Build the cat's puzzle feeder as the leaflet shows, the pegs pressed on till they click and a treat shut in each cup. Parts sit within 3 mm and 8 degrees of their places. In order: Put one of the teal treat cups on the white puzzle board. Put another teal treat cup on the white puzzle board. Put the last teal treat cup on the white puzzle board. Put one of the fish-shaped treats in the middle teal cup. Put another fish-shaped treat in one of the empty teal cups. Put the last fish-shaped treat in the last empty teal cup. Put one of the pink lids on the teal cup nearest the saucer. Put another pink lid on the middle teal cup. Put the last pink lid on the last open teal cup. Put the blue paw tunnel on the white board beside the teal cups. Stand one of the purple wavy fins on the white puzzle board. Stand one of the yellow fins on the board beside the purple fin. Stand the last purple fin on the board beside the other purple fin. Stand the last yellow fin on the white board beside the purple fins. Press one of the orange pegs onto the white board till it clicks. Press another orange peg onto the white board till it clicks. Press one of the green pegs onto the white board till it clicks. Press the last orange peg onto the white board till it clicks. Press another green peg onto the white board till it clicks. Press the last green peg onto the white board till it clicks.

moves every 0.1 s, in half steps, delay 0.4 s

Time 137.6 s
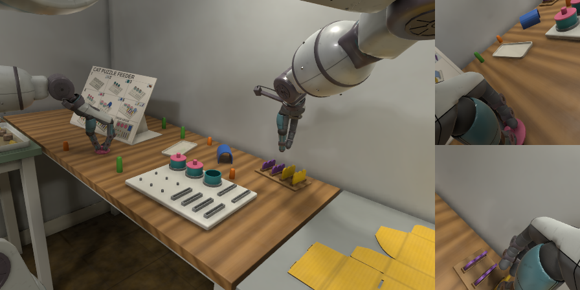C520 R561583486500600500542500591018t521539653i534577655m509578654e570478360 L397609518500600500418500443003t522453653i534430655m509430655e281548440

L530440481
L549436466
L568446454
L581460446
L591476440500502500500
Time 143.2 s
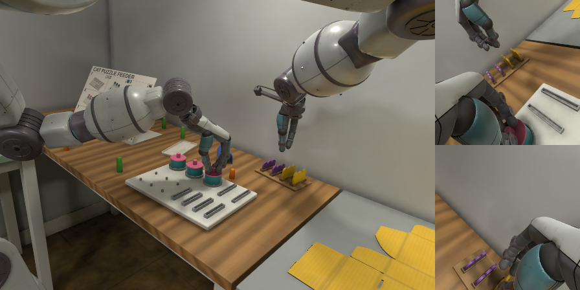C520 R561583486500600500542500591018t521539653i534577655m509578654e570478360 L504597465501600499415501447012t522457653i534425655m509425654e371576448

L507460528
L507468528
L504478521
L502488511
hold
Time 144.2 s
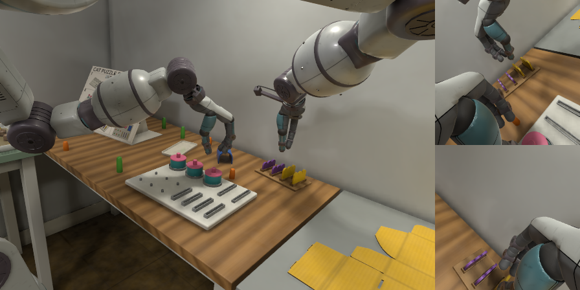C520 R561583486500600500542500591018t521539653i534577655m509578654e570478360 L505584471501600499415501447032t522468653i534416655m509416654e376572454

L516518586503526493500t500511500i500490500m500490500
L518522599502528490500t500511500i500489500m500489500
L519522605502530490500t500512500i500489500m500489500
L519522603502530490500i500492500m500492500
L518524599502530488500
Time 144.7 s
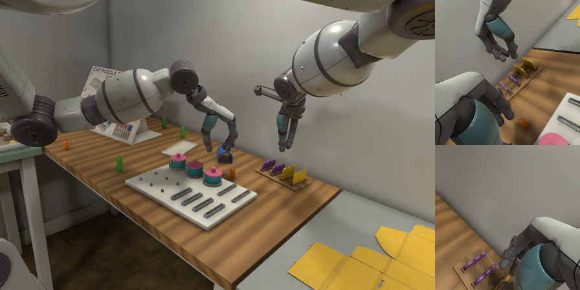C520 R561583486500600500542500591018t521539653i534577655m509578654e570478360 L508586482503600501410503457043t521473653i534410655m509410655e375569459

L516526588502526490500
L513526574501520492500
L509524549501514494500
L505522529
L504512513500502498500
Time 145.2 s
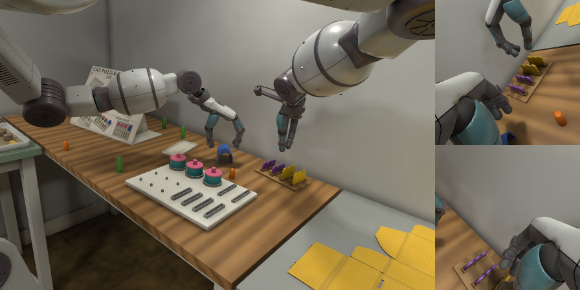C520 R561583486500600500542500591018t521539653i534577655m509578654e570478360 L513593509510599501402510484069t521487653i534397655m509397655e374559473

L501502504
hold
hold
L502516502502498498500
L504530503
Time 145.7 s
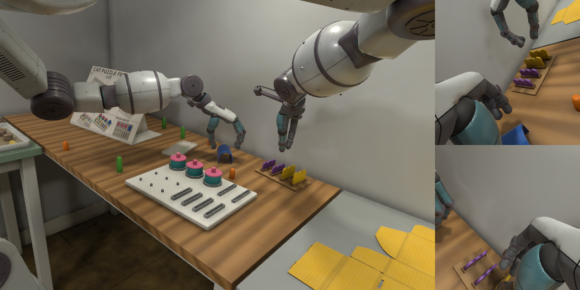C520 R561583486500600500542500591018t521539653i534577655m509578654e570478360 L515598518513599500401513493069t521487653i534397655m509397655e378554477

L502540500
L502538500
L500534500
L498526500
L498512500
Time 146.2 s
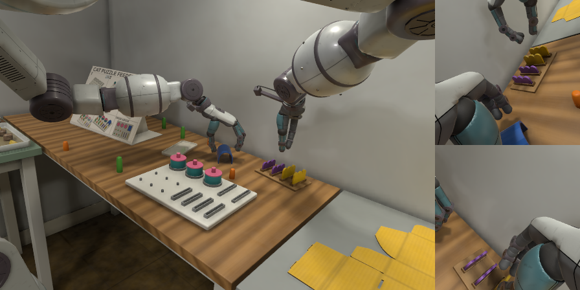C520 R561583486500600500542500591018t521539653i534577655m509578654e570478360 L516602519514599501401514492069t521487653i534397655m509397655e378555476

L500504500
hold
hold
Lt500497500i500501500m500502500
L502502498t500493500i500504500m500505500
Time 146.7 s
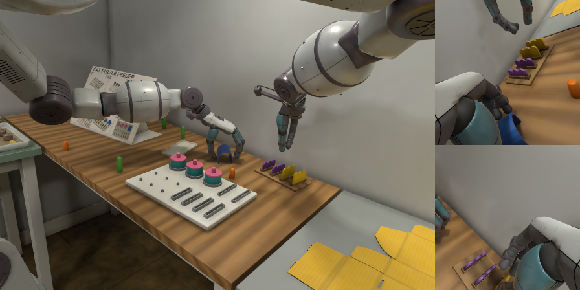C520 R561583486500600500542500591018t521539653i534577655m509578654e570478360 L516609519514599502401514492069t521487653i534397655m509397655e378557474

Lt500494500m500505500
Lt500495500i500505500m500505500
Lt500496500i500505500m500505500
Li500505500m500505500
Lt500497500i500506500m500505500
Lt500501500i500506500m500500499
Lt500497499i500502499m500502499
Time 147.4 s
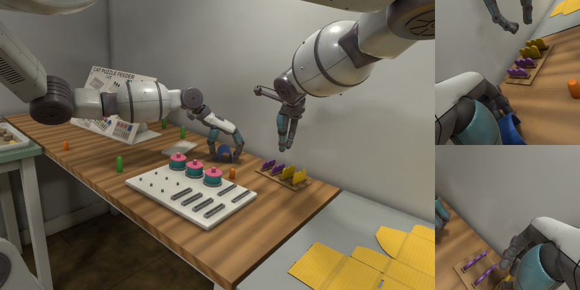C520 R561583486500600500542500591018t521539653i534577655m509578654e570478360 L516609518514599502401514492059t522481653i534401655m509402655e379557474

Lt501489499i500503499m500504499
L500496500t501482498i499506499m500508499
L500478498t501482497i499508499m500508498e496490511
L499458492500502502500t501482497i499510499m499510498e493488515
L501438472500512500500t501482497e493486517
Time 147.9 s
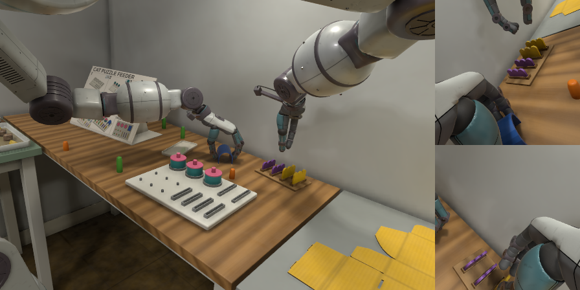C520 R561583486500600500542500591018t521539653i534577655m509578654e570478360 L516609518514599502401514492053t521480653i534407655m509406654e379557474

L502432447498520500500
L504434425500526500500
L505450405500530502500
L504470393498530502500
L506478391498530500500
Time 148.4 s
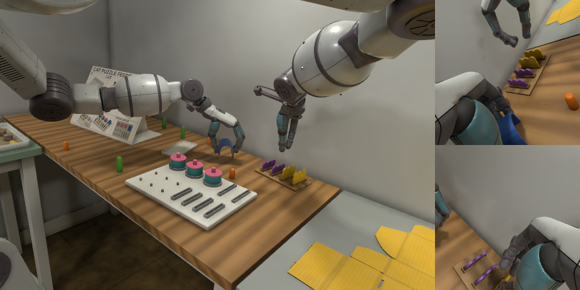C520 R561583486500600500542500591018t521539653i534577655m509578654e570478360 L516599514514599501401514497050t522478653i534407655m509407654e377555476

L506486389498530500500
L505490387498530502500
L505496385498530502500
L507502385498532500500
L506512389498530500500
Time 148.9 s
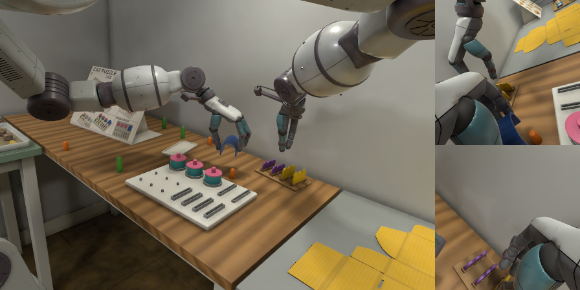C520 R561583486500600500542500591018t521539653i534577655m509578654e570478360 L517589488514599498404514523050t522478653i534407655m509407654e376555477

L505522395498528502500
L504536413498526502500
L503544440498522500500
L500544465498514500500
L501536484498508500500
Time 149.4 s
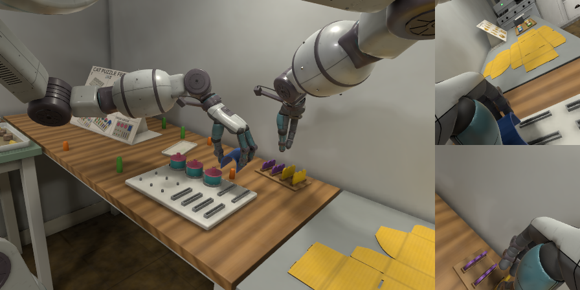C520 R561583486500600500542500591018t521539653i534577655m509578654e570478360 L518589458513599494413514548050t522478653i534407655m509407654e380558473

L501520496
L500508500
hold
hold
L500502500
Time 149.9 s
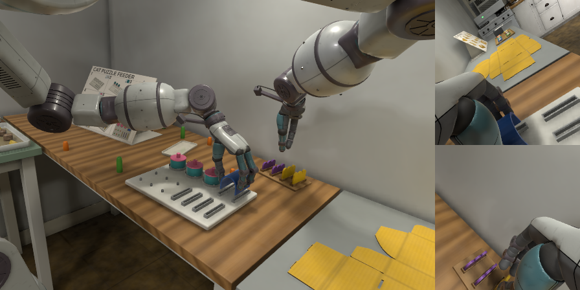C520 R561583486500600500542500591018t521539653i534577655m509578654e570478360 L519599446511599491421515560050t522478653i534407655m509407654e383561468

L500506500500502500500
L500510498500504500500
L500512500
L500512500500502498500
L500510500
L500510500
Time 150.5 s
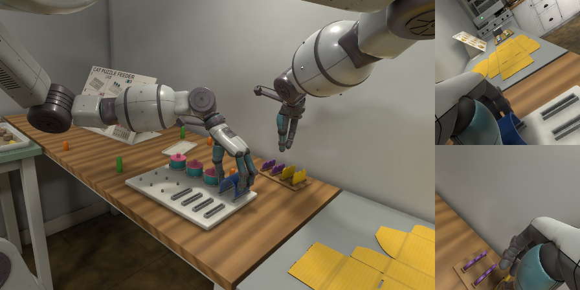C520 R561583486500600500542500591018t521539653i534577655m509578654e570478360 L519601446511599491422515561050t522478653i534407655m509407654e383561467

L500512500
L500500500
hold
hold
hold
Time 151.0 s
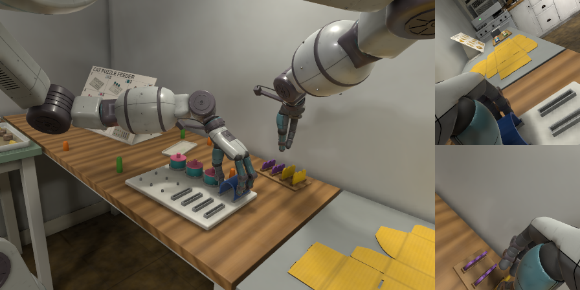C520 R561583486500600500542500591018t521539653i534577655m509578654e570478360 L519603446512599491423515562050t522478653i534407655m509407654e383562467

Lt499482497m500509497
hold
hold
L502496500
L502492498
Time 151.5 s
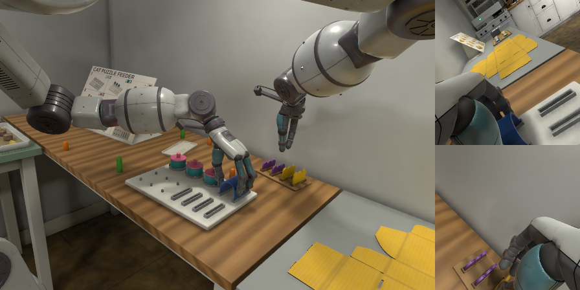C520 R561583486500600500542500591018t521539653i534577655m509578654e570478360 L519603446512599491423515562050t522478653i534407655m509408654e383562467

L502494498500500498500
L502498498499502496500
L502506500497502495500
L500508500
L500512500
L500516500
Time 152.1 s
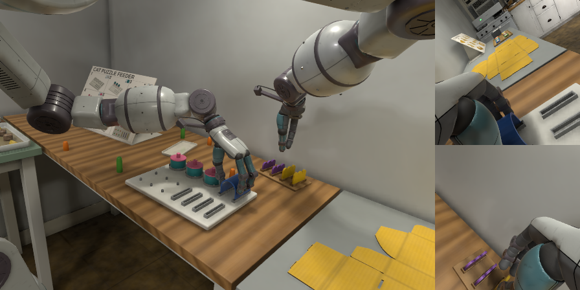C520 R561583486500600500542500591018t521539653i534577655m509578654e570478360 L519602446513599491423516562050t521478653i534407655m509407654e383562467

L500500500
hold
Lt502482497m500511497
hold
hold
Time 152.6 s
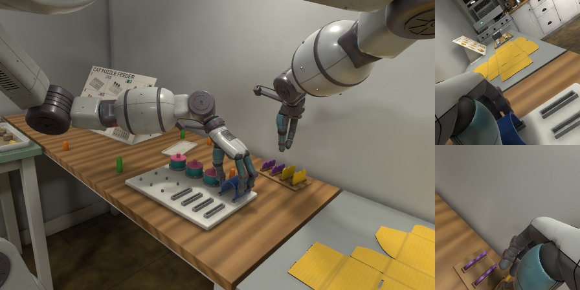C520 R561583486500600500542500591018t521539653i534577655m509578654e570478360 L519602446514598489424518562050t520478653i534407655m509407654e383562466

hold
L500500500
L500498500
L500496500
L498496500502496500500
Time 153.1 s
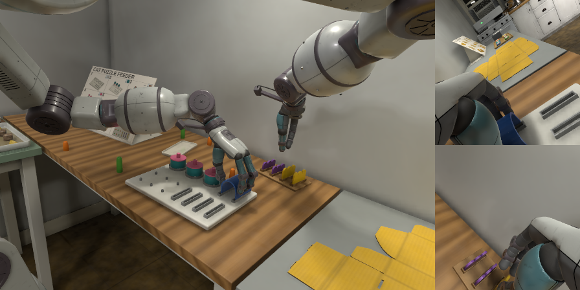C520 R561583486500600500542500591018t521539653i534577655m509578654e570478360 L519602446514598489424518562050t521478653i534407655m509407654e383562466

L496498499504494503500
L496502499
L498504500
L500506500
L500506500t503482497
L500506500
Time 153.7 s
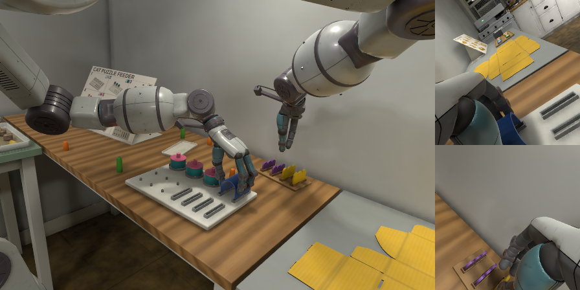C520 R561583486500600500542500591018t521539653i534577655m509578654e570478360 L519602446514599491422516561050t521478653i534407655m509407654e382562467

L500508498
L500508498
L502508498
L500508500
L500506500
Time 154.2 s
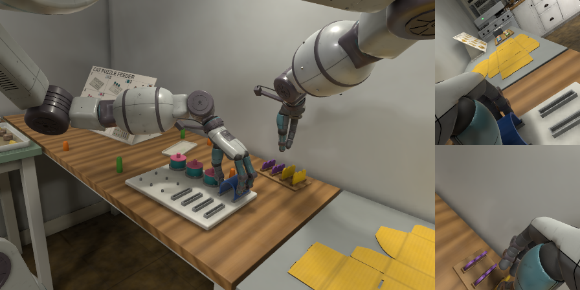C520 R561583486500600500542500591018t521539653i534577655m509578654e570478360 L519603446513599491422516560050t522478653i534407655m509407654e382562466

L500500500
hold
hold
hold
hold
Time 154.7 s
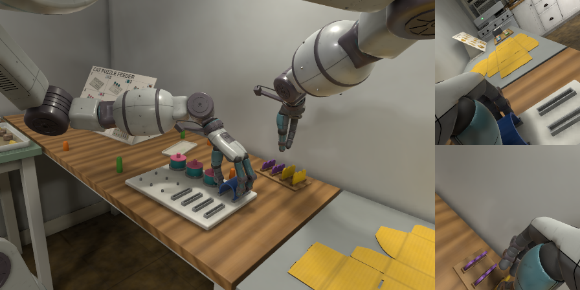C520 R561583486500600500542500591018t521539653i534577655m509578654e570478360 L519604446513599491422516561050t522479653i534408655m509408654e382563466

hold
R498506510500484500500 Lt501489499i499505499m500506499
R497514518500470500500 L500498498t500498500i500501500m500501500
R496516522502464498500 Lt500501500i500499500m500499500
R496516522502462498500
R494514521502462500500e495476536 Lt501500500i500499500m500499500
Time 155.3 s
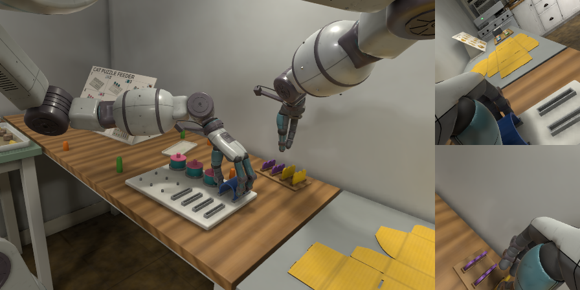C520 R561583486500600500542500591018t521539653i534577655m509578654e570478360 L518604446513599491422516561050t522479653i534408655m509408654e382563466

R494512521502464500500e494470544 Lt501500500i500499500m500499500
R496512520502468500500 L500496500t500503500i500496500m500496500
R499514518502470500500 L500492500t500505500i500493500m500494500
R499512518502470500500e496530511 L500480502
R499514516502468500500 L495468503t500501500
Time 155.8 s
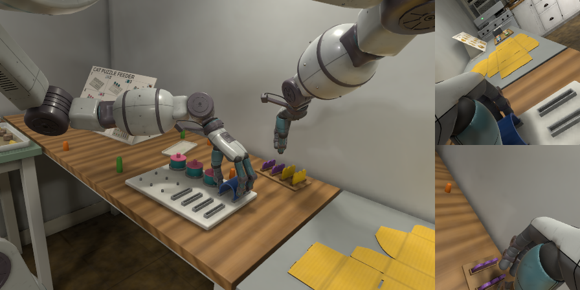C520 R560587491501600501511499599018t521539653i534577655m509578654e569475366 L519604445513599491422516560054t521481653i534406655m509406654e382563466

R499516516502466500500 L482456509500496502500i500499500
R498514520502466500500 L459444521502488502500
R494516519502464500500 L435444533502480502500
R492516521502462500500 L415458543502476502500
R494516521502462500500 L403472549501476504500
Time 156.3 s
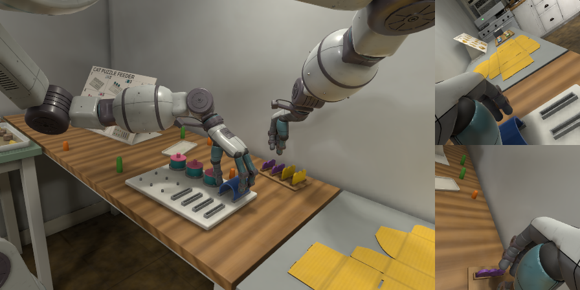C520 R559591497500600503482497598018t521539653i534577655m509578654e568478373 L518600446514599491422516560065t522486653i534400655m509400654e381562467

R498518520502464500500e476542540 L401484551499476504500
R499522518502468502500e476534542 L401490551499476504500
R497520518502476502500 L399496550501474506500
R496522511500486500500 L399500550501474506500
L401496553501476504500
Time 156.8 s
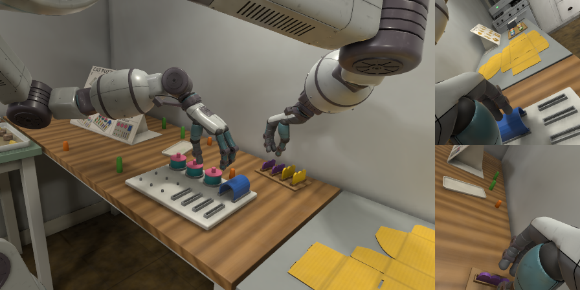C520 R558594502498600504450496586018t521539653i534577655m509578654e564495377 L500587455513599495412513546064t522485653i534400655m509400654e362561472

R500500502 L399496552501476504500
L399498550499476506500
L401498551499474506500
L401498553501474504500
L399498552501476504500
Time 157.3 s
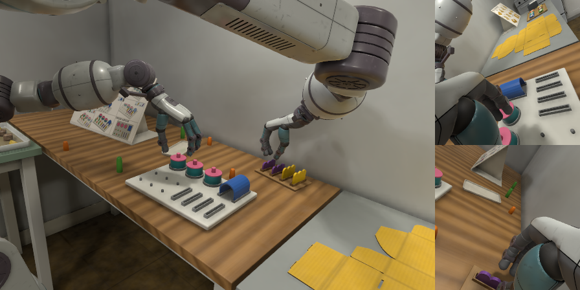C520 R557599506496600505435494575018t521539653i534577655m509578654e559501386 L473585469510599498403510524064t522485653i534400655m509400654e334558472

L399498552499476506500e408458479
L401496553499474506500
L401496551499474504500
L401496551499476504500
L401498551499476506500
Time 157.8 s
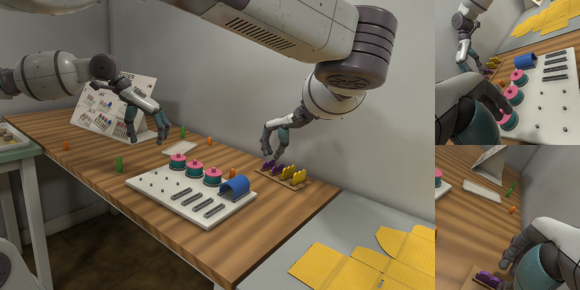C520 R557599506496600505435494576018t521539653i534577655m509578654e559501386 L446585483506600500400506501064t522485653i534400655m509400654e306548468

L407498550499476506500
L419498544499480504500
L435498535500484502500
L451498525502490502500
L468498516502494502500
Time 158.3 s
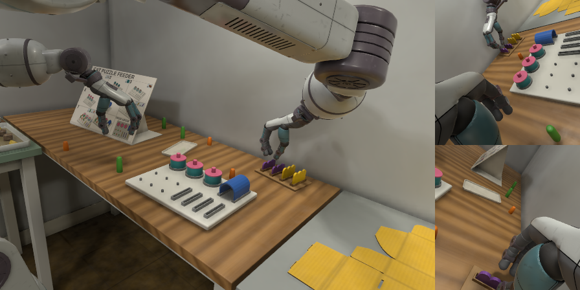C520 R557599506496600505435494576018t521539653i534577655m509578654e559501386 L419584497502600500403502477064t522485653i534400655m509400654e283533462

L486500508
hold
hold
hold
R500516502500496500500 L500500500t500497500i500503500m500503500
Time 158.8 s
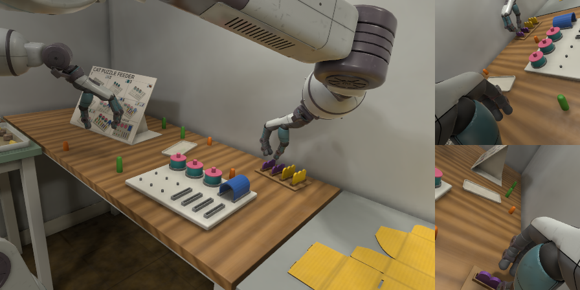C520 R557599506496600505435494576018t521539653i534577655m509578654e559501386 L402583505500600500406500465064t522485653i534400655m509400654e271519459

R499530504500494500500 Lt500493500i500506500m500506500
R498536502500496502500 Lt500490500i500509500m500509500
R500526502500498500500 Lt500489500i500511500m500510500
R500516500 Lt500489500i500511500m500511500
Li500506500m500505500
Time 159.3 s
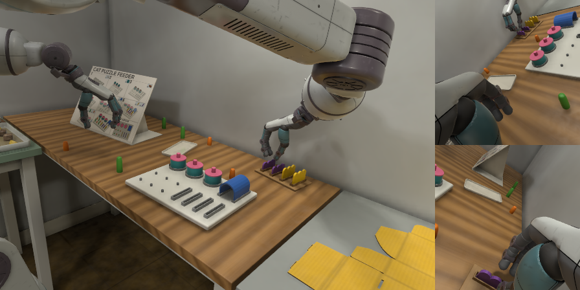C520 R557601506496600505433494574018t521539653i534577655m509578654e559502386 L402583506500600500406500465062t522483653i534401655m509402654e271519459

Lt500497500i500505500m500504500
Lt500501500m500501500
Rt500501500i500497500m500498500 Lt500496499i500504499m499504499
R502502500t500504500i500494500m500495500 Lt500499500i500501500m499500500
R502502500500502502500 Lt500498500m500501500
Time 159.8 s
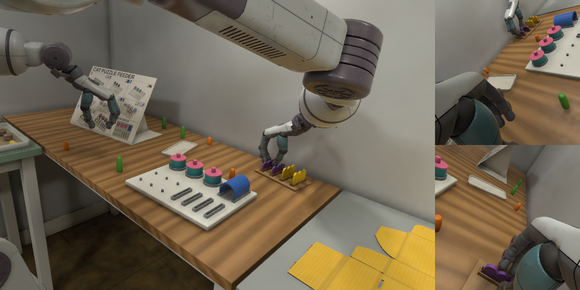C520 R557606506496600504432494573018t521539653i534577655m509578654e556507389 L402583506500600500406500465034t522469654i534415655m509415654e271519459

Ri500494499m500495500 Li500499500
Rt500503500i500494499m500495500
Rt500503500i500495500m500495500
Rt500503500i500496500m500495500 Lm500499500
Rt500499500i499500500m500499500
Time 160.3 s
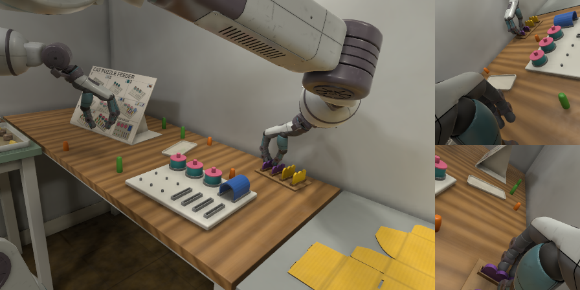C520 R557606506495600504433494574010t521542653i534572655m509573654e556507389 L402583506500600500406500465030t522467653i534417655m509417654e271519459

Rt501506498i499498498m499498498
R500498500t501513496i499495498m499495497
R500480500t502517494i499493497m499493496
R498458498e516468489
R488436490500498500500i498492497
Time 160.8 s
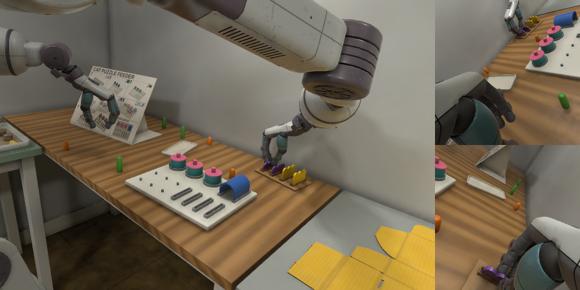C520 R557606506495600504433494574004t521543653i534568655m509568655e556507389 L402583506500600500406500465030t522467653i534417655m509416654e271519459

R470432476500496500500m499493497
R445450457500496500500t501514496
R424472441500494500500e528464436
R413488433e524470439
R413492433500494502500e519476442
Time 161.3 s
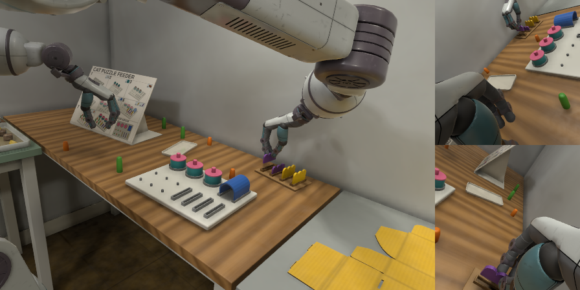C520 R555596505496600504432494573001t522546652i534567654m509568654e559501386 L402583506500600500406500465030t522467653i534417655m509416654e271519459

R414500427500494502500e516484446
R419502424500494502500e514484448
R426500419500494502500e512484445
R430500416498492502500e510486445
R436502409498492502500e509488443
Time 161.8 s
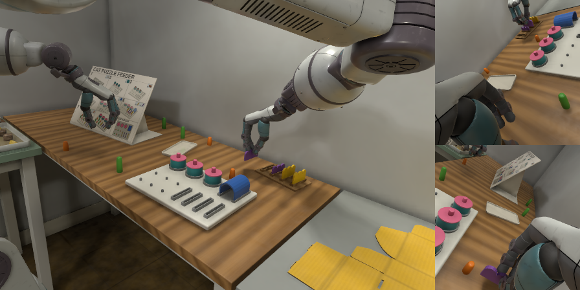C520 R534590488496600505429494570001t521546652i533567654m508568654e566492370 L402583506500600500406500465030t522467653i534417655m509416654e271519459

R440500407500494502500e507486438
R447502403500494502500e504486434
R452504397498494502500
R458506399498494500500
R459514403498494500500
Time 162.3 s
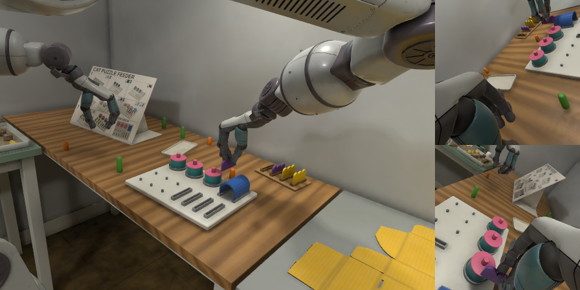C520 R515590465496600504425494566001t521546652i533567654m508568654e570487355 L402583506500600500406500465030t522467653i534417655m509416654e271519459

R464520418e497498451
R474528434500496502500e496500465
R483532458
R492530480498498502500
R497520493
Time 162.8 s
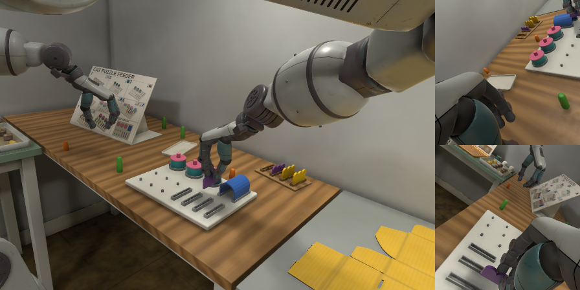C520 R503592439496600504422495562001t521546652i533567654m508568654e570485336 L402583506500600500406500465030t522467653i534417655m509416654e271519459

hold
hold
hold
hold
R498504500
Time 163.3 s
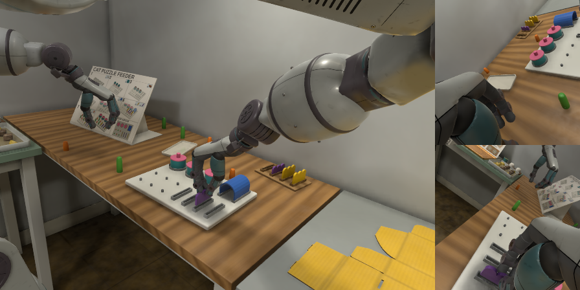C520 R500599431495600503421494561001t521546652i533567654m508568654e569486331 L402583506500600500406500465030t522467653i534417655m509416654e271519459

R498510500500502502500
R498512500
R500510500
R500510500
R500512500
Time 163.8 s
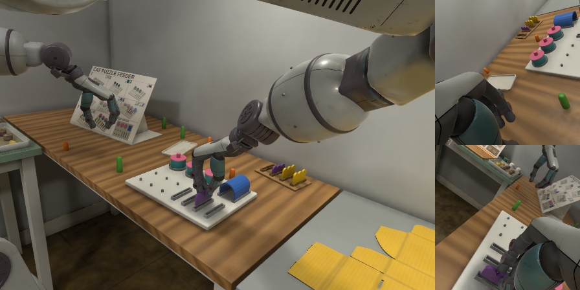C520 R499599431495600503421494561001t521546652i533567654m508568654e569486332 L402583506500600500406500465030t522467653i534417655m509416654e271519459

R500512500
R500510500
R500508500
hold
Rt500514495i498491497m500493497
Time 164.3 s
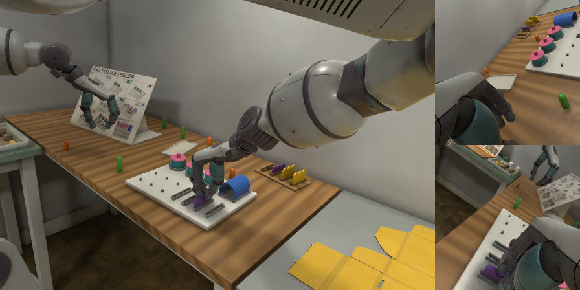C520 R499603431494600503422494562001t521546652i533567654m508568654e569488333 L402583506500600500406500465030t522467653i534417655m509416654e271519459

hold
Rt500512496i498492497m500494497
R500502500t500506499i499497499m500497499
Rt501500500i500501500m499500500
R500500500t500499500m499501500
Ri500501500
Rt500499500i500501500m500501500
